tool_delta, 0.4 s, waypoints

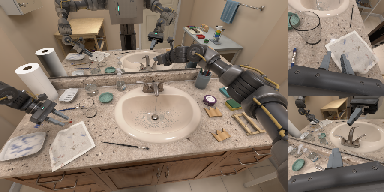R 74 375 709, -53 47 71, 80 0 60, 0. L -410 536 363, 71 71 -7, -10 0 -100, 30. Base. Head -5 44. Camera 1463, 0 70 71, 100 0 0

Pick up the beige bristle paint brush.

R500500500500500500501 L407471402502500498500
